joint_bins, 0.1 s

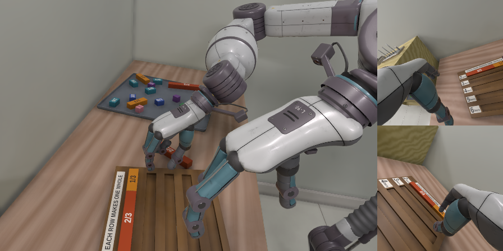R joints 95 46 -90 114 28 -59 69, 724 -73 84, 16 5 -99, 95 27 17, 19, tips 22 31 153, 23 85 155, 8 54 93. L joints 83 57 -51 128 48 -96 66, 650 233 262, 0 -1 -100, -98 -18 0, 119, tips 22 14 152, 30 -130 154, 6 -130 154. Torso joints 468. Base. Camera 799 489 543, -19 -84 -51, -98 15 13

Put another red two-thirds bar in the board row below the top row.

132 137 123 127 145 143 103 41 128 128 128 128 128 128 128 128 128 127 128 128 128 128 128 128 255 128 128 128 128 128 128 128 128 128 129 128 128 128
